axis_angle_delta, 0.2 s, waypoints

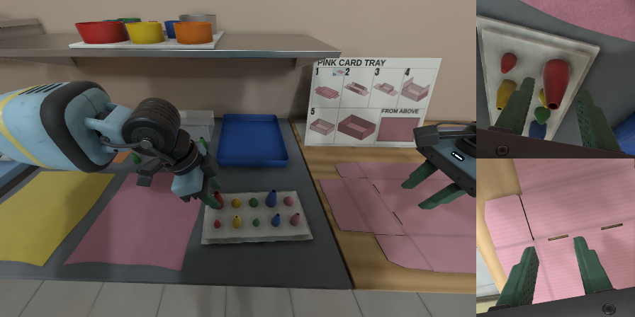R 412 -367 112, 1 1 -100, 100 1 1, 38. L 430 64 61, 3 -35 -94, 100 9 0, 43. Base. Head 2 44. Camera 216 2 392, 72 2 -70, 3 -100 0

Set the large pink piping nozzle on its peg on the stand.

right position: 0.0 0.0 0.0
left position: 0.1 0.3 2.6; rotation: -0.02 -0.01 1.00 1.5
